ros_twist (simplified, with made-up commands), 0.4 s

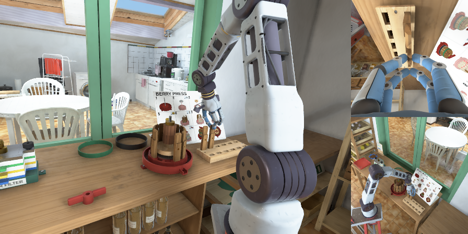R 323 -510 151, -34 -24 -91, 57 -82 0, 7, tips 19 -11 147, 18 12 147, -18 7 147, -18 -7 147. Camera 498 414 437, 2 -96 -28, -100 -4 7

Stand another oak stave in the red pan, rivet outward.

twist: {linear: {x: -0.010, y: 0.014, z: 0.085}, angular: {x: 0.00, y: 0.00, z: 0.00}}
gripper: {position: 0.000}
thumb: {thumb_x: 0.000, thumb_y: 0.026, thumb_z: -0.011}
index: {index_x: 0.000, index_y: -0.038, index_z: -0.018}
middle: {middle_x: 0.000, middle_y: -0.037, middle_z: -0.018}
ring: {ring_x: 0.000, ring_y: 0.034, ring_z: -0.019}
